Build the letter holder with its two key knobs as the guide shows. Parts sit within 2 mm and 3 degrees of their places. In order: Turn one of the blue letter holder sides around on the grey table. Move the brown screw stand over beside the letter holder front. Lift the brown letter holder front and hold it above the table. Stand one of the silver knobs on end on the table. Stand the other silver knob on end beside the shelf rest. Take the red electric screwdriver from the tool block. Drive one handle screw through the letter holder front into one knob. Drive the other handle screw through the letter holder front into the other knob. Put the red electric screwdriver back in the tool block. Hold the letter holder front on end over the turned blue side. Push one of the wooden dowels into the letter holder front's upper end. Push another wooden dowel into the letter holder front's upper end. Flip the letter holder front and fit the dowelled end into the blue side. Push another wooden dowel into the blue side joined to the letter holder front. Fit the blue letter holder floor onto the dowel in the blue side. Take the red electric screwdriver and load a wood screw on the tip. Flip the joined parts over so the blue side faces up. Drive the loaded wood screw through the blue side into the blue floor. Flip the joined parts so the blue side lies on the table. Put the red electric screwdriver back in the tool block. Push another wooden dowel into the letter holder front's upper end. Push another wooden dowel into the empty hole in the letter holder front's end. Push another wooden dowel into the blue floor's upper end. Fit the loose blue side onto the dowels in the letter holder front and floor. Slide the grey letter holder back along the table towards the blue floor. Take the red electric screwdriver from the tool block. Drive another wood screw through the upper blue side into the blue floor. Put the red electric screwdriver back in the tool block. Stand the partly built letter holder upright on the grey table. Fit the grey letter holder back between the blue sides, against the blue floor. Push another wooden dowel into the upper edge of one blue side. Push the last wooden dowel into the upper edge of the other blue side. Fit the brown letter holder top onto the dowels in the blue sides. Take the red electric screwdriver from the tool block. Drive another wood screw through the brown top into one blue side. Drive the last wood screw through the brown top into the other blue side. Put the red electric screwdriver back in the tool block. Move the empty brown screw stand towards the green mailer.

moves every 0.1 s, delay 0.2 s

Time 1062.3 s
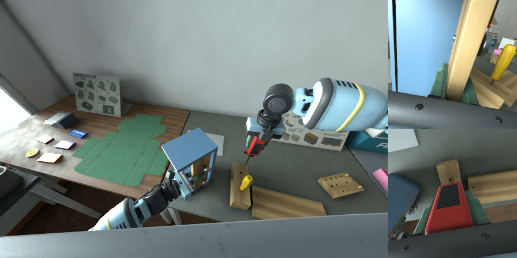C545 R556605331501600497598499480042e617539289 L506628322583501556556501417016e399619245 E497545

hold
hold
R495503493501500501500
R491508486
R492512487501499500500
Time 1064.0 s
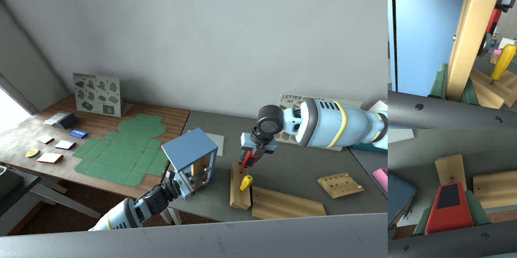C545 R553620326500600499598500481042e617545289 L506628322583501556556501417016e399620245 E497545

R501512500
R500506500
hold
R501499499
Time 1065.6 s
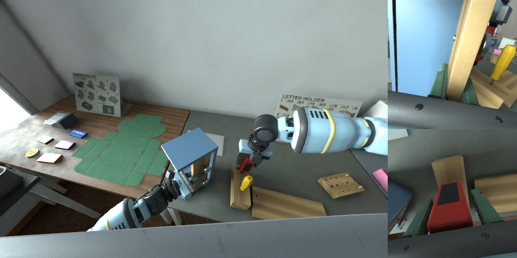C545 R553625326501600499598499480062e616548290 L506627322583503556556499417016e399619245 E497545

R502466499499501500500 L497463512498505515500e478450558
R503471500 L498469512497506517500e485448554
R506474499500502500500 L498473513497506518500e492448549
R519477499500506500500 L497473515497507520500e499446545
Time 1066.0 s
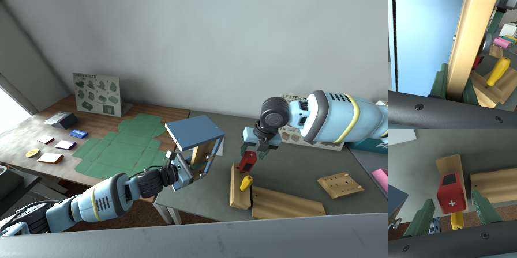C545 R554610326500600499598499480062e618542288 L505612326584522550551503414016e389603266 E497545

R532481499500511500500 L496474517496507522500e506448540
R541486499500514500500 L496475518495507524500e513446537
R546488499500515500500 L495478518494508525500e520443535
R548489499500516500500 L494477520494508526500e526444531
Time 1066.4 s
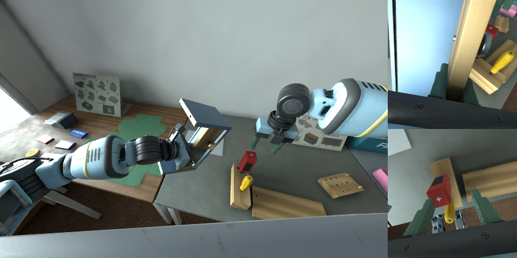C545 R566600326500600499594499466062e625538279 L504602333573558535537509408016e390573291 E497545

R547490499500516500500 L493477520494507527500e532450526
R541491499501514500500 L493476520494507526500e537455521
R532492499501511500500 L492477519494508525500e541460517
R519495499500506500500 L492477519494507525500e544464513
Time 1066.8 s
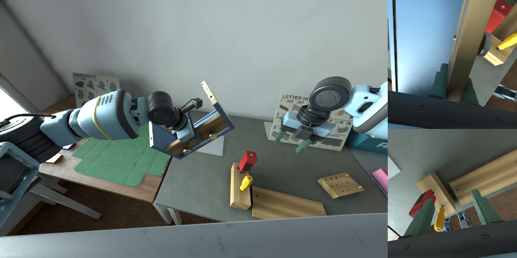C545 R585595326500600500584500445062e633539266 L501593340546587518521508403016e404551303 E497545

R507499499 L492477519495507525500e548467509
L494478517496506522500e546473505
L495481514496505518500e541476501
R500500499 L496487509498502512500e527483499
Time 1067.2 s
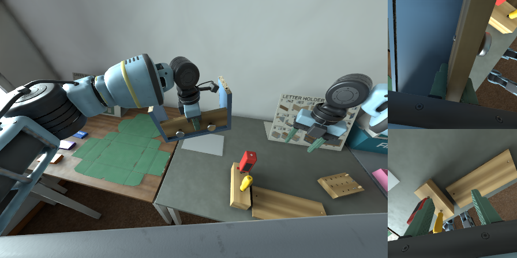C545 R590594325499600500581500441062e635540263 L498586347516599504508503400016e420540306 E497545

Le510490498
L498496501502500501500
hold
hold
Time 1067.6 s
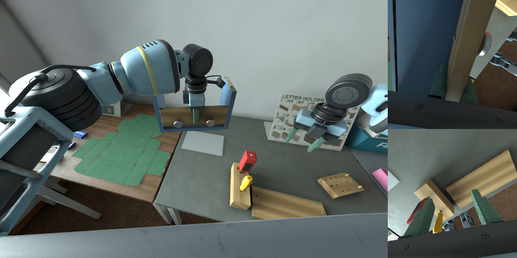C545 R590594326500600500581500441062e634540263 L497582350502600500505500400016e432533307 E497545

R500500500500501500500
hold
R500500499
hold
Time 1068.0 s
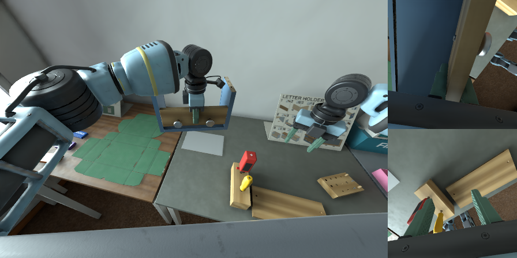C545 R590594326500600500580500440062e634539263 L497583350502600500504500400016e432533307 E497545

B500499500
B500496498
B499492496
B498488493
B497484491
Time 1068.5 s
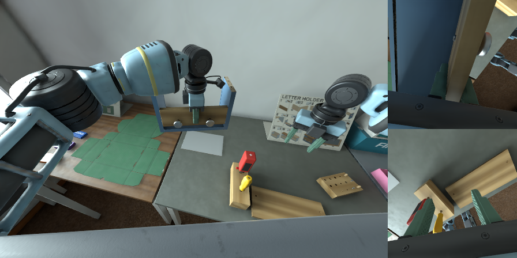C545 R591594326500600500580500440062e635539263 L497583350502600500505500400016e433533307 E497545

B497481489
L501497500 B497477488
L501497500502500500500 B497474486
L501497500 B496471485
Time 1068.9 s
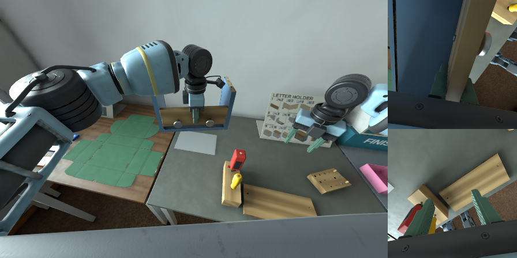C545 R590594326500600500580500440062e633540264 L497583350502600500504500400016e431534307 E497545

L501496499502500501500 B495469483
B495466482
B495465481
L501496500502500500500 B494463480
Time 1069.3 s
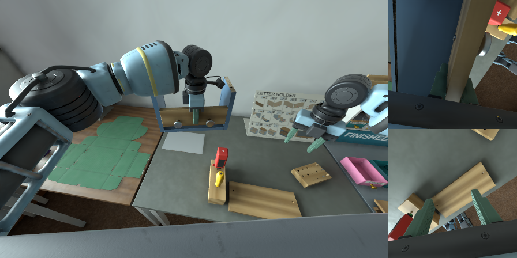C545 R590594326500600500580500440062e632539264 L497583350501600500505500400016e430534306 E497545

B494462480
L500496500 B494462480
B494462479
B495463479
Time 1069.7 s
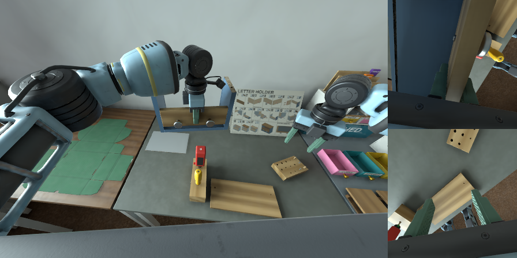C545 R590594326500600500580500440062e632539264 L497583350502600501505501400016e429533306 E497545

B495464480
B495465481
B495466482
B495468483
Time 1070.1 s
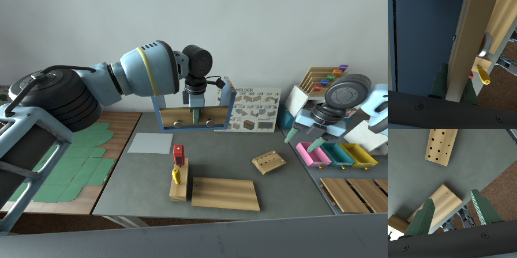C545 R590594326500600500580500440062e632539264 L497583350502600501505501400016e429533306 E497545

B495471485
B496474486
B497477487
B498480489
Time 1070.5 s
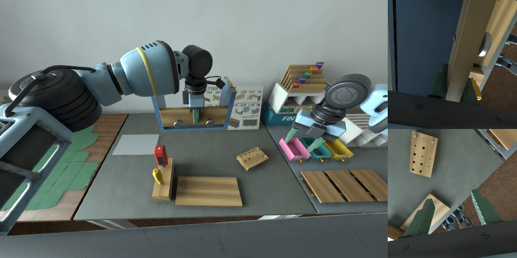C545 R590594326499600500580500440062e634540263 L497583350501600501505501400016e432534307 E497545

B498484492
B498488494
B499492495
B499496498
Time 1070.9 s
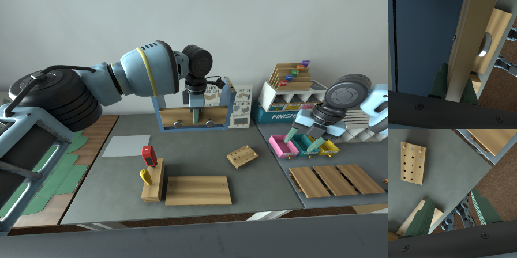C545 R590594326499600500580500440062e633539263 L497583350501600501505501400016e431533307 E497545

hold
hold
hold
hold
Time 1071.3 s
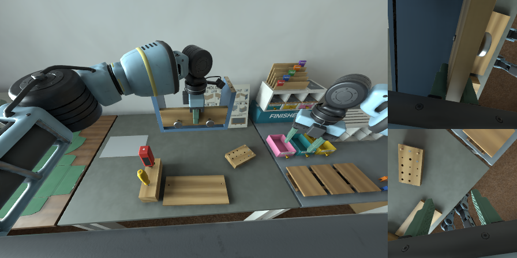C545 R590594326500600500580500440062e635540263 L497583350502600501505501400016e432534307 E497545

hold
hold
hold
L500509500
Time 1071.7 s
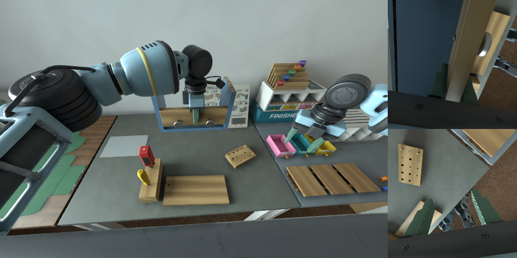C545 R590594326500600500580500440062e634540263 L497583350502600501505501400016e432534307 E497545

L500523500
L500535500
L500538501
L501541501e503521501
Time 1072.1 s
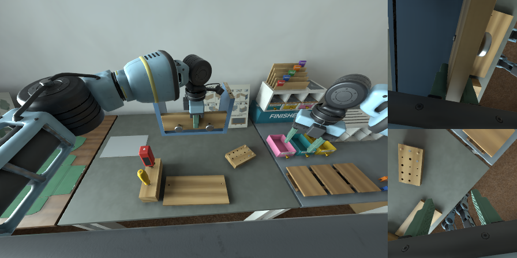C545 R590594326500600500580500440062e634540263 L497593350502600501505501400016e431539307 E497545

L501541501e504521500
L501540501e505521500
L500541501501499501500e506521500
L500539500e506520499
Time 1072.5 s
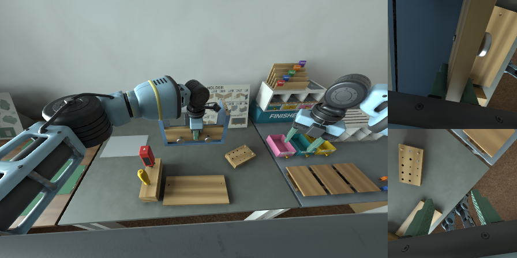C545 R590594326500600500580500440062e634540263 L497613351502600501505501400016e433550308 E497545

L500537500e506520498
L501534500502500500500e507519497
L501534500e508518497
L500533500e508518497
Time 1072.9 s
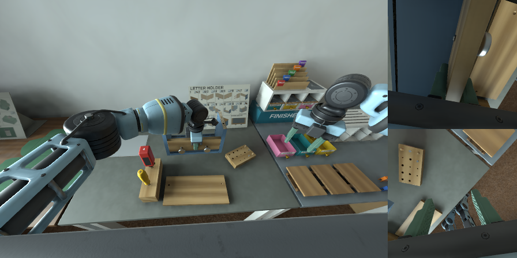C545 R590594326500600500580500440062e634540263 L497631351501600500506500400016e436560306 E497545

L499533500e508518497
L500529500e509516497
L500525500e509514497
L500517500e507510497
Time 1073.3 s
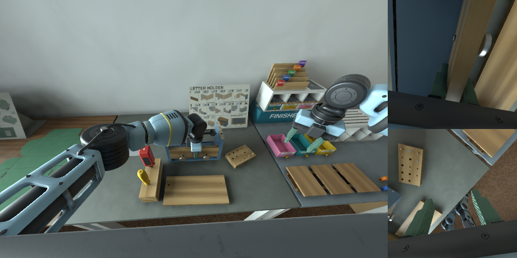C545 R590594326500600500580500440062e634539263 L497645351501600500506500400016e439566305 E497545

L501510500e505506498
L500502501e502502500
L500500500e499501502
Le498500502
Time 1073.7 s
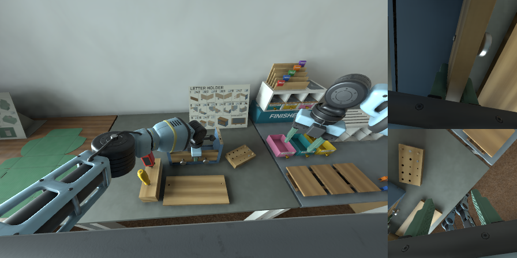C545 R590594326500600500580500440062e634540263 L497652351500600501506501400016e442572303 E497545

hold
L500504500500500499528
hold
L501504499501500500500
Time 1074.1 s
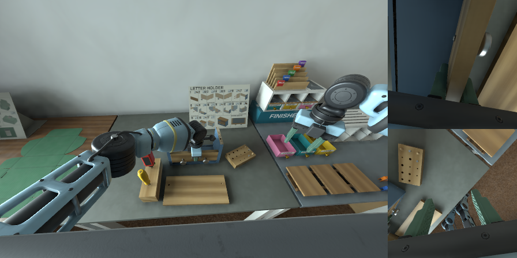C545 R590594326500600500580500440062e634540263 L497653351500600501506501400016e443572303 E497545

hold
hold
hold
hold
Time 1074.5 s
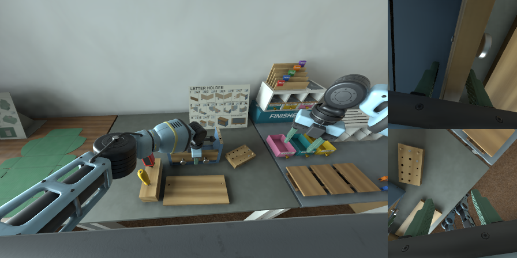C545 R590594326500600500580500440062e634540263 L498654351501600501506501400044e443573303 E497545

hold
L499499501
hold
hold
L500499500
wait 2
L500487500
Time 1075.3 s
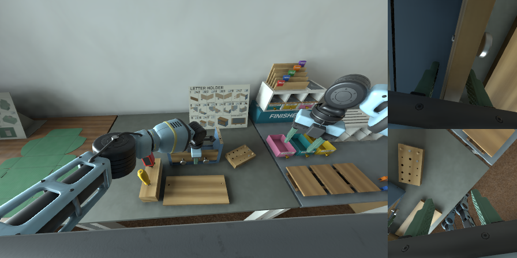C545 R590594326500600500580500440062e634540263 L497654351501600501506501400044e443572303 E497545

L500474501
L500466501e489478508
L499464500500499500500
L497458502501497500500
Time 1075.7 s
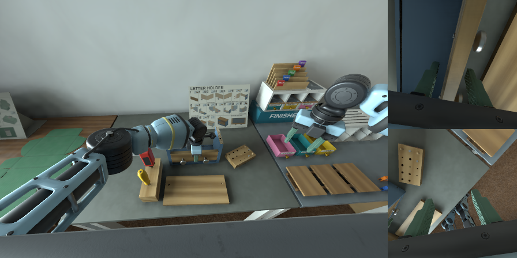C545 R590594326500600500580500440062e634540263 L497644351501600501506501400044e439567305 E497545

L494453505501494499500
L489451507502490497500
L483453510504487497500e473472503
L473461515505483496500e468475501
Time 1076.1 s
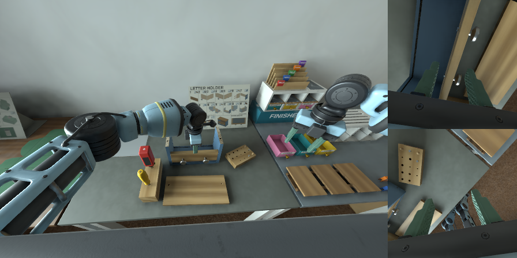C545 R590594326500600500580500440062e634540263 L495625353502600504515503401044e431556307 E497545

L464472519505480496524e464483497
L456483522506479495500e462492495
L453490524506479495529e462495492
L452494524506479495500
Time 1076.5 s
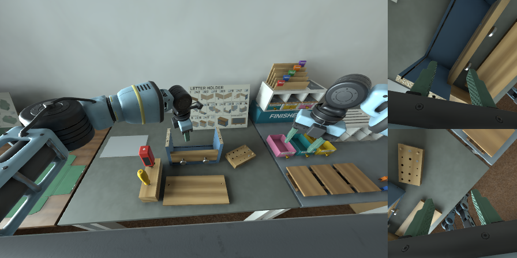C545 R590594326500600500580500440062e634540263 L480611361506599514542510410065e416548306 E497545

L452495523506479495500
L452497523506479495500
L451501522506479496500
L450507520507479496500e474503489
